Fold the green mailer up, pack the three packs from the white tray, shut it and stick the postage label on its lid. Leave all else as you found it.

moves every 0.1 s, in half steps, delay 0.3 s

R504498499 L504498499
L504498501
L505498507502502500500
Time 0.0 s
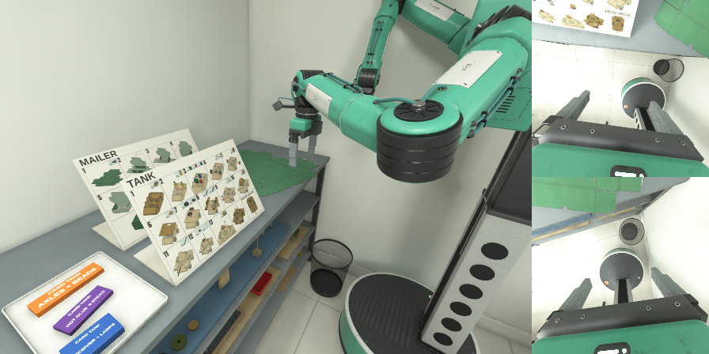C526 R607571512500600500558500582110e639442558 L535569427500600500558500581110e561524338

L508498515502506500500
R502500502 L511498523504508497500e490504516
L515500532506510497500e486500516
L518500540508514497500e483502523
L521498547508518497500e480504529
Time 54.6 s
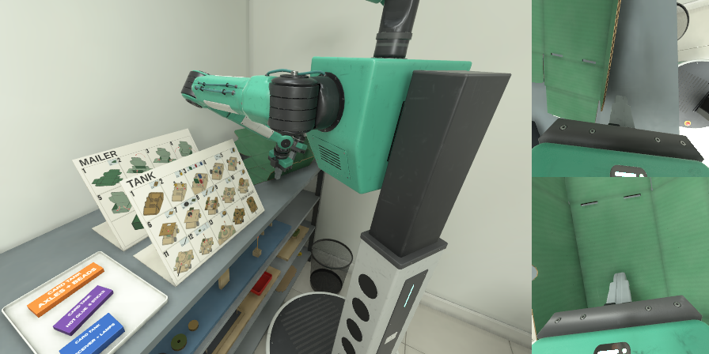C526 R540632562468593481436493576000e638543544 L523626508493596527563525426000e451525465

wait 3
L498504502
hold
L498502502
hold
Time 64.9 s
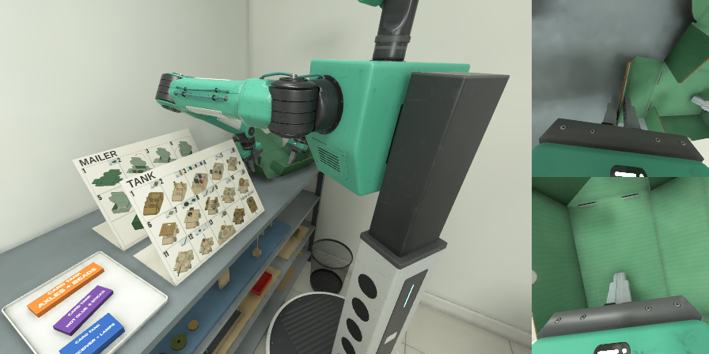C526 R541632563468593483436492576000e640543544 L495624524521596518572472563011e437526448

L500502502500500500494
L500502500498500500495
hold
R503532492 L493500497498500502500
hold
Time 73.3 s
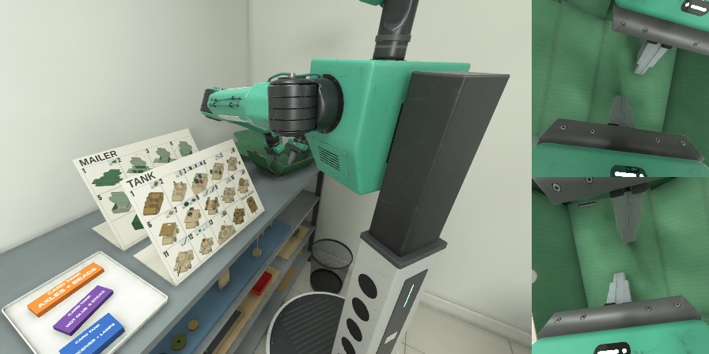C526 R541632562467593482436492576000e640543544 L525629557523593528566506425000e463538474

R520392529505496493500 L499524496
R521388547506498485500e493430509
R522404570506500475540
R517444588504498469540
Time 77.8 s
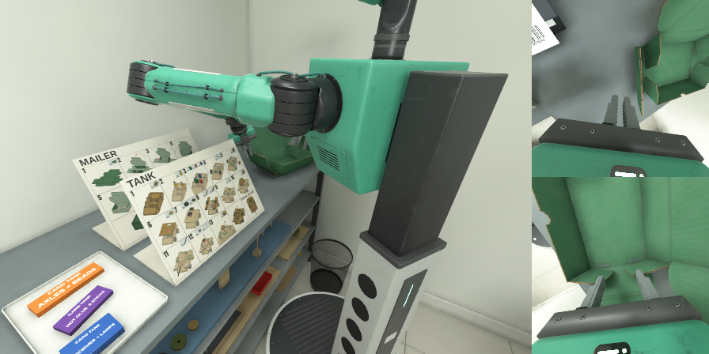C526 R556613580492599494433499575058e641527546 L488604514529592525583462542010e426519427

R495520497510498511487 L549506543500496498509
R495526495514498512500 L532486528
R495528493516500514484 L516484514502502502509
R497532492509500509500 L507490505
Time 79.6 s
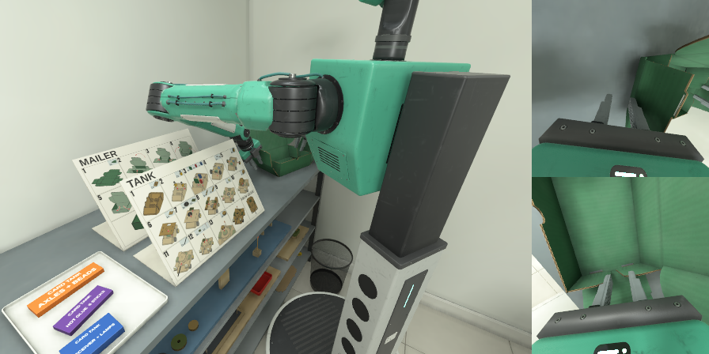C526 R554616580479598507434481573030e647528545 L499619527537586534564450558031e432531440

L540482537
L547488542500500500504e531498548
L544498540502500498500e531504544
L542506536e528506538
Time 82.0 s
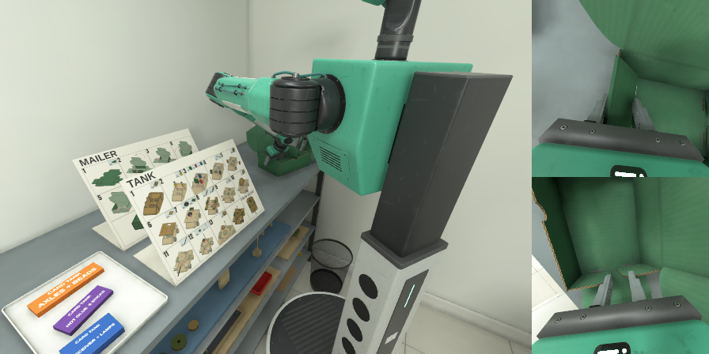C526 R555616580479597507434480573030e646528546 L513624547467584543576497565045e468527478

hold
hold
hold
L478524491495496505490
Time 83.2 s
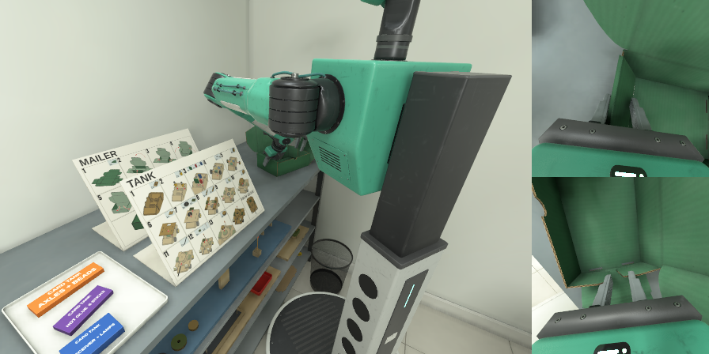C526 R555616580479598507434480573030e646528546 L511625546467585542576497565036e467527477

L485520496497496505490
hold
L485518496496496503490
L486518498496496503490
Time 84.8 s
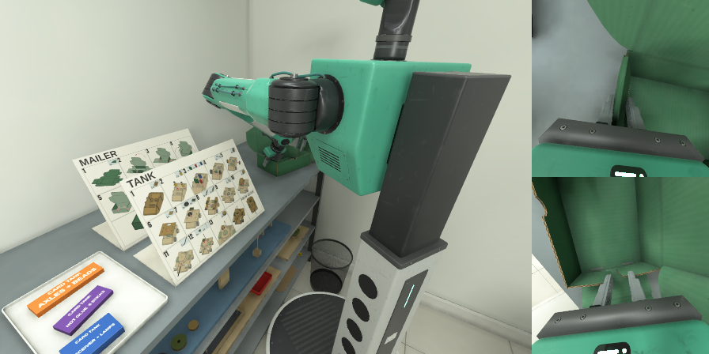C526 R555616580480598507434481573029e646528546 L510626545467585541576498565022e466527477

L497512505498496502490
L497512505499496504491
hold
hold
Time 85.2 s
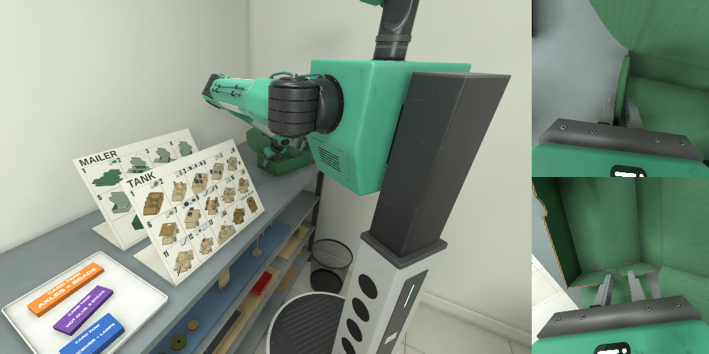C526 R554616580480598507434481573029e646528546 L509626544467585541576498565018e466527477

hold
hold
hold
hold
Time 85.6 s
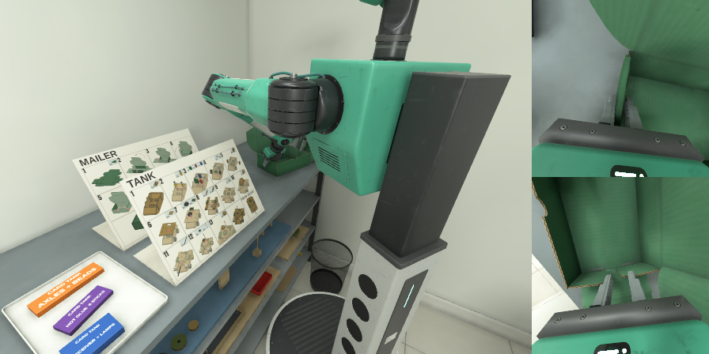C526 R554616580480598507434481573029e646528546 L509626544467585540576499565016e466527477

hold
L501508508500498502493
L501508508500498502493
L501508506500498502493
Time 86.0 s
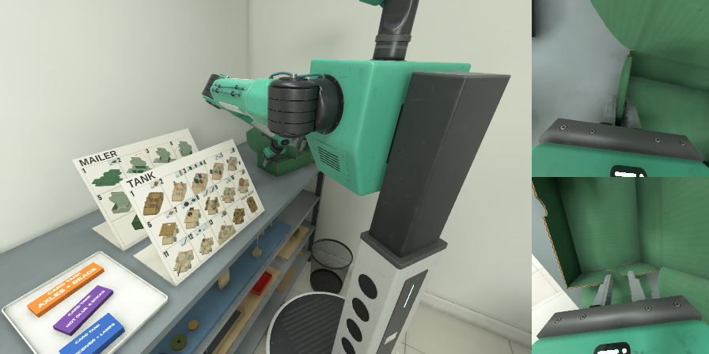C526 R554616580480598507434481573029e646528546 L509626544466585540575499566014e466528477

L501508504500496502495
L501508504500496502495
hold
hold
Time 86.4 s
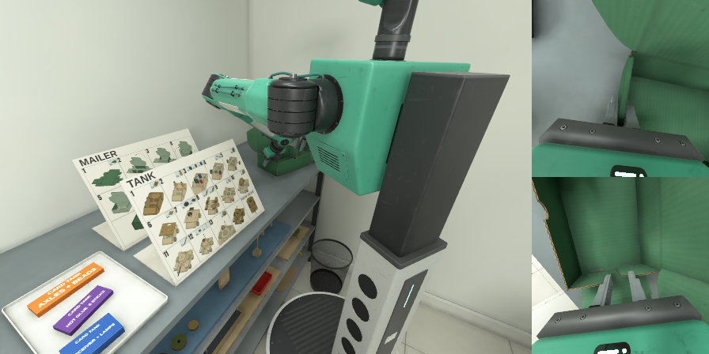C526 R554616580480598507434481573030e646528546 L509626544466585540576499565009e466528477

hold
hold
hold
hold
hold
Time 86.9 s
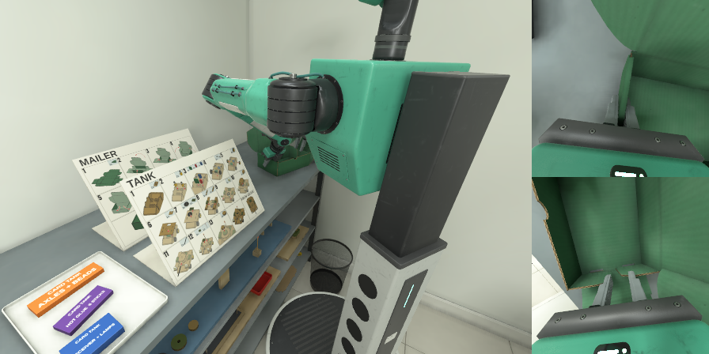C526 R554616580480598507434482573030e646528546 L509626544466585540576500565008e466528477

Le513502508
hold
R505528495e490508499 Le513504508
Re488504500 L503510504e513504506
Re486502500 Le515502506
Re486500500 Le515502506
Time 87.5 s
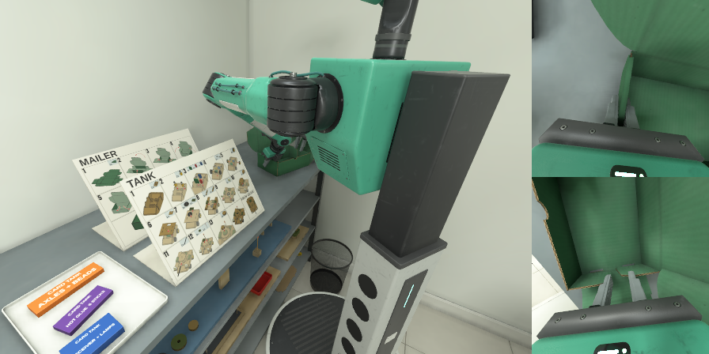C526 R554616580480598507434481573030e646527546 L509626544466585540576500565008e467527477

Re484500498 Le515500506
Re484500498 Le517500506
Re482498499 Le517498506
Re482498499 Le517500506
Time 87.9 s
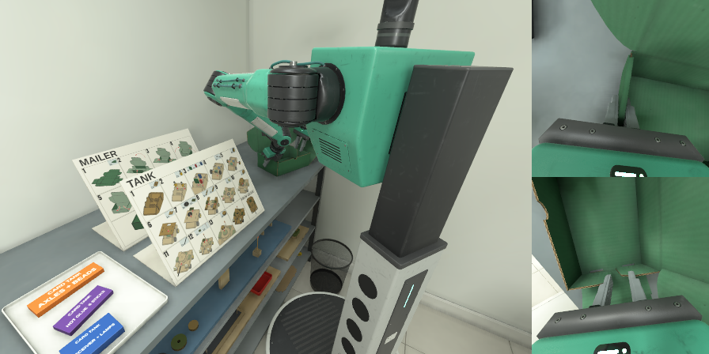C526 R554616580480598507434481573030e645525546 L509626544466585540576500565008e468525478

Re483500496 Le517502504
Re481500497 Le519500503
Re481498495 Le521498503
Re481498495 Le521498503
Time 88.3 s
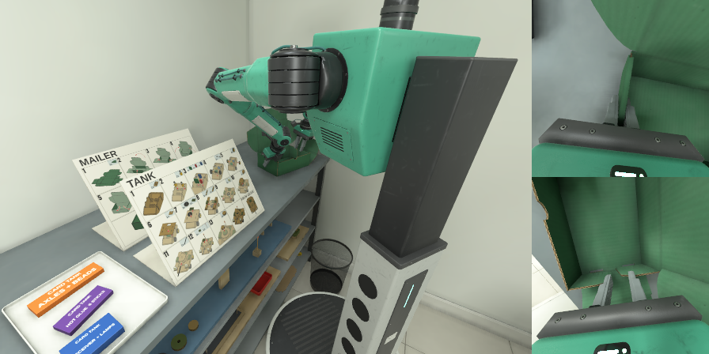C526 R554616580480598507434481573030e643521545 L509626545466585540576500565008e470523478

Re481498495 Le520498501
Re481500493 Le520498501
Re481500493 Le522498501
Re481500493 L503508504e522498501
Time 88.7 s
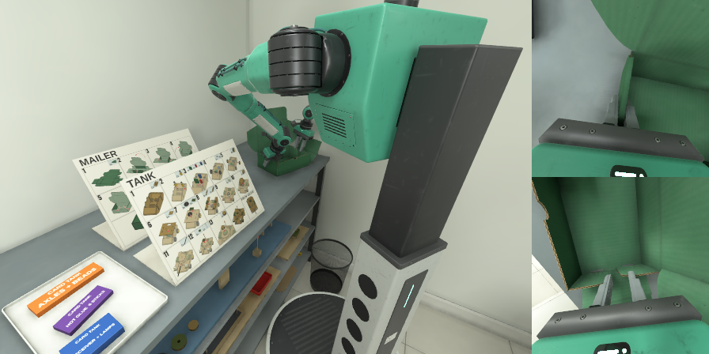C526 R554616580480598507434481573030e640518545 L509626545466585540576500565008e472520478

Re480500491 Le522500499
Re480502491 Le522500499
Re482504490 Le520500499
Re485508492 Le516502500
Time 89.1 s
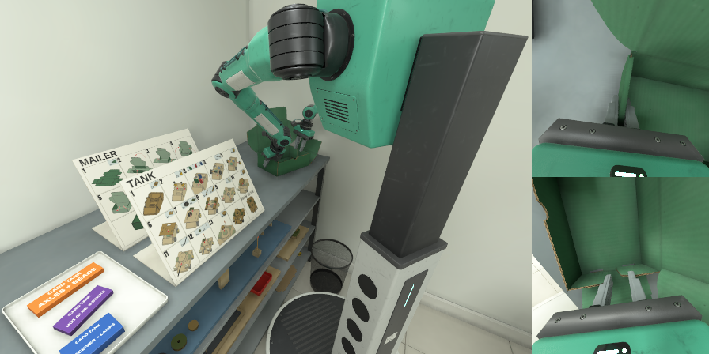C526 R554616580480598507434481573030e638514544 L509626545466585541576500565008e475518478

R507526495e489510494 Le514504500
Re491512493
hold
hold
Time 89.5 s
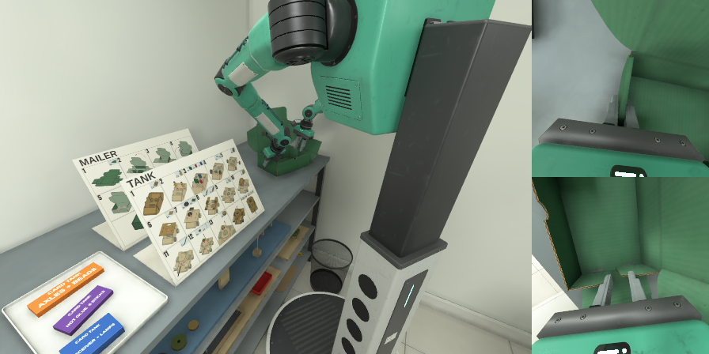C526 R554616580480598506434482573030e635512543 L509626545466585541576500565008e478516478

hold
R505508495 L502514502500496500506
R505488495498502498496 L500522502e505530491
R508460499494504499500 L500528500e504542485
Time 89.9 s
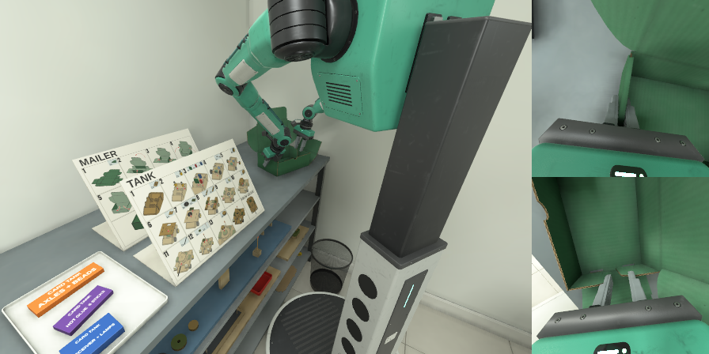C526 R554616580480598507434481573030e635511543 L509626545466585541576500565008e478516478

R505432503490508499496 L499530496498496500506e506540485
R502434502488510500500 L499530494e506536485
R502456502490510499496 L497532494e508536487
R501480504494506499500 L497530494
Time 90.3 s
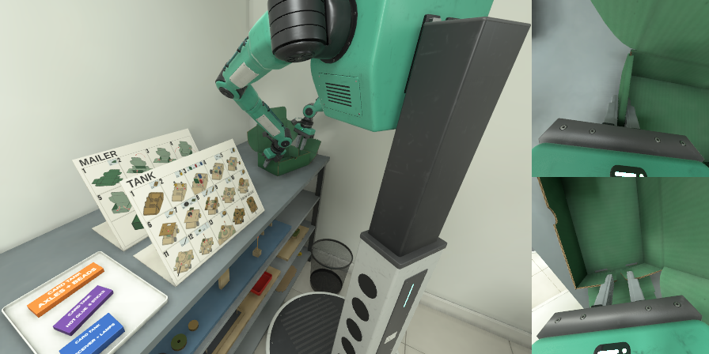C526 R555612580481598505435484574025e637508543 L509628546464584541575500566009e478519477

R498496502496502499496
hold
R498500500500500500497
hold
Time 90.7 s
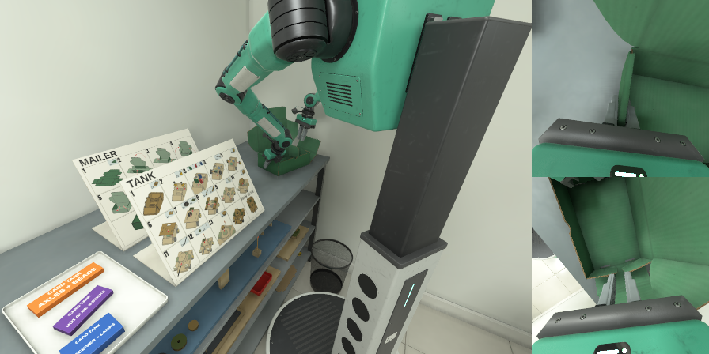C526 R556602580481598499440489579017e639504544 L509629546465585539575500566009e478522475

R500500500500500500497
hold
R498500500500500500497
hold
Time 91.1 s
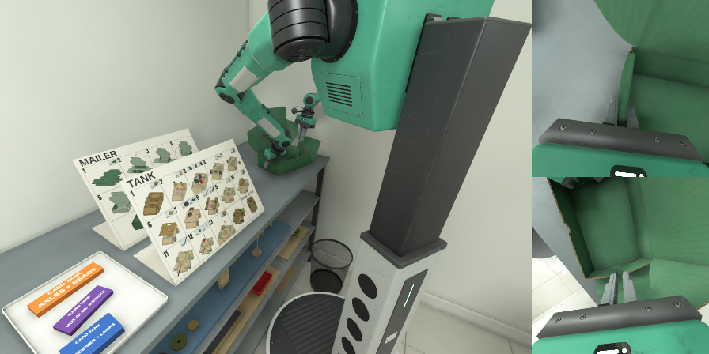C526 R556602580481598498440490579010e639504544 L509629545466585539575500566009e478522475

L493522491
R500500498 L491522491
L491528491e504528487
L493536491e505540481
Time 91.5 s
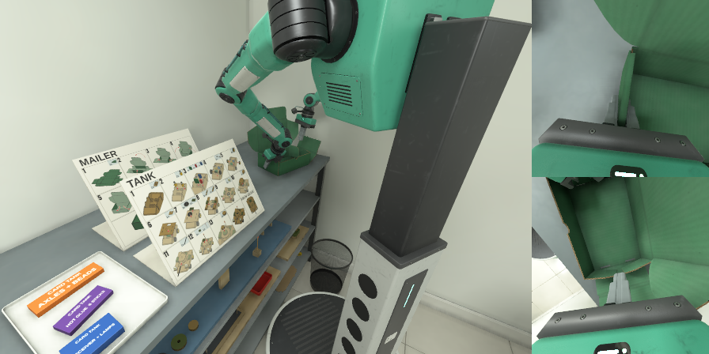C526 R555602581481598498440490579000e639504544 L509629545466585539575500566009e478522475

L493542491e510542482
L491544491e512540486
hold
hold
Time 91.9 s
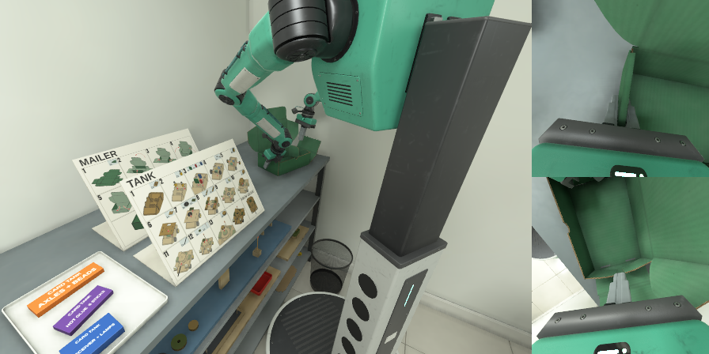C526 R556602580481598498440490579000e639504544 L509629545466586539575500566009e477524473

hold
hold
hold
hold
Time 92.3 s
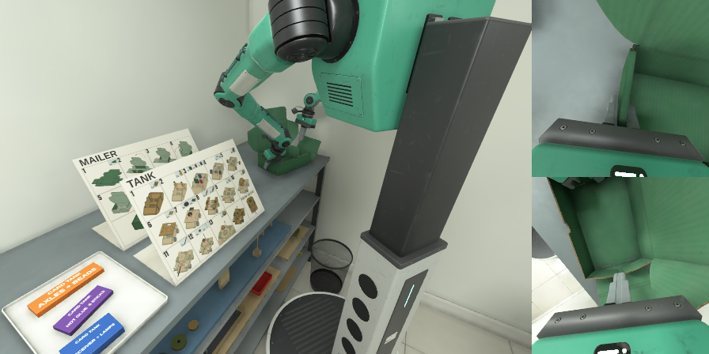C526 R556602580481598498440490579000e639504544 L509630545467587538575500566009e476525472

hold
hold
hold
hold
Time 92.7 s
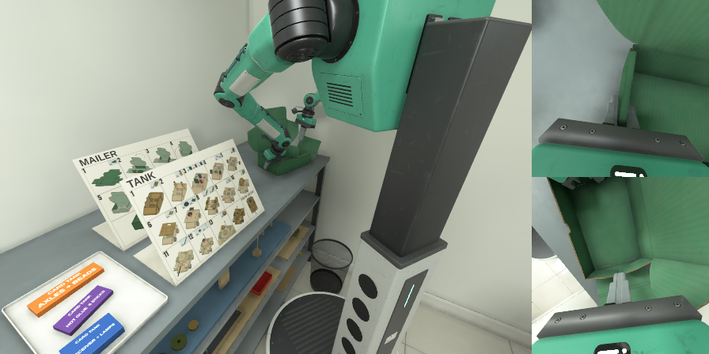C526 R556602580481598498440490579000e639504544 L509630545467587537575500566009e476525472

hold
hold
hold
hold
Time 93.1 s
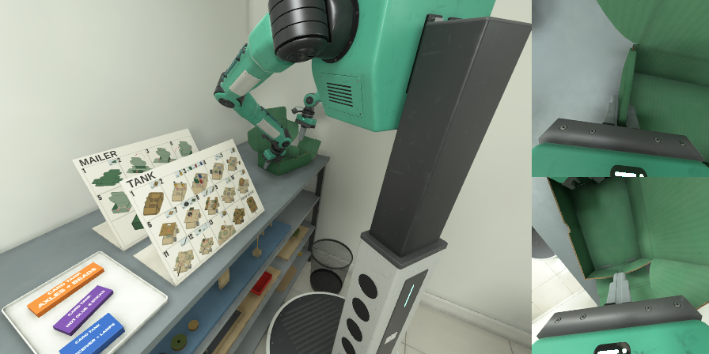C526 R556602580481598498440490579000e639504544 L509630545467587537575500566009e476525472

hold
hold
L489538494
hold
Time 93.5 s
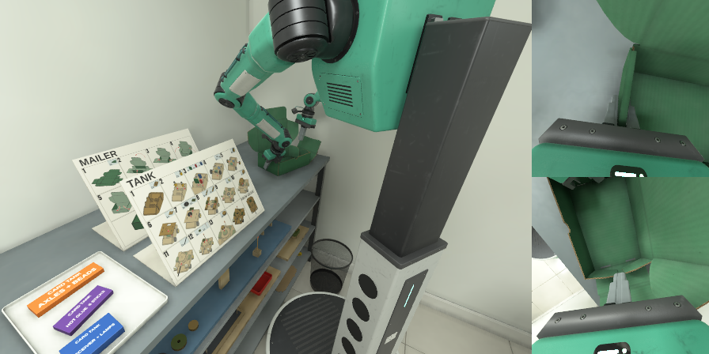C526 R556602580481598498440490579000e639504544 L509630545467587537575500566009e476525472

hold
hold
hold
hold
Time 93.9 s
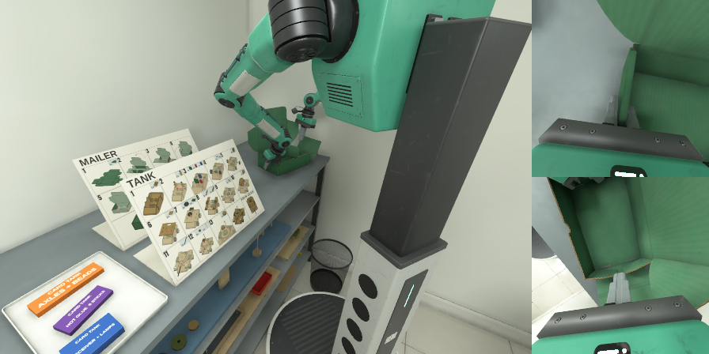C526 R556602580481598498440490579000e639504544 L509630545467587537575500566009e476526472

hold
hold
hold
hold
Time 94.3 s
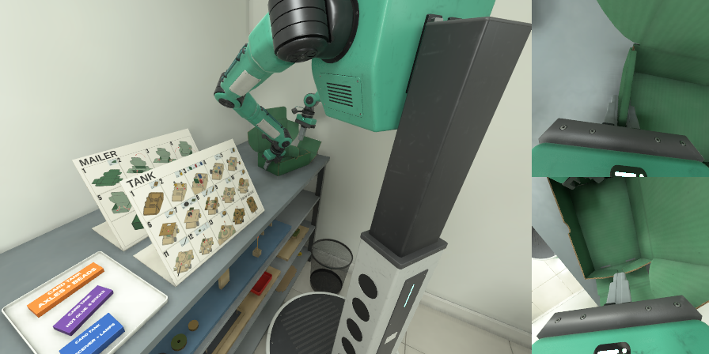C526 R556602580481598498440490579000e639504544 L509630545467587537575500566009e476526472

L487540492
L486544490
hold
L486544490
hold
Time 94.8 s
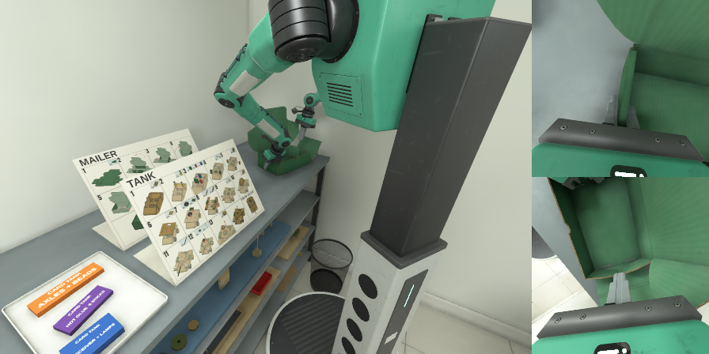C526 R556602580481598498440490579000e639504544 L509630545468587537575500566009e476526472

hold
R492488513502496502500 L484520490507500509492
R487478520502494502500 L482502490
R488480504502498500500 L478498491509506509500
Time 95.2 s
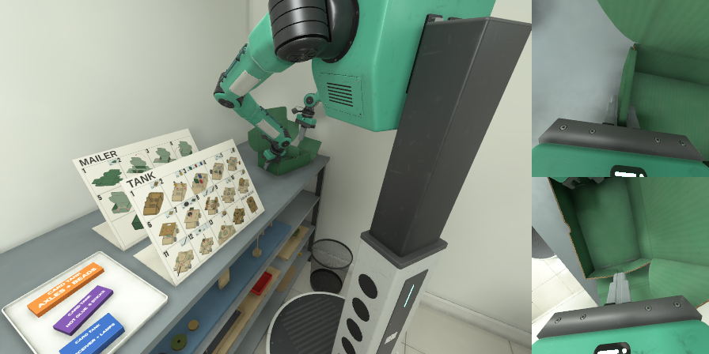C526 R556602580481598498440490579000e639504544 L510630545468587537575499566009e476526472

R491488479502506500500 L472498488507512507500
R488494457502516500500 L461502483505518505500e474488488
R483498442500524500500 L451504481505524503500e461484481
R478500432500528500500e490486503 L440506478502528502500e449490469
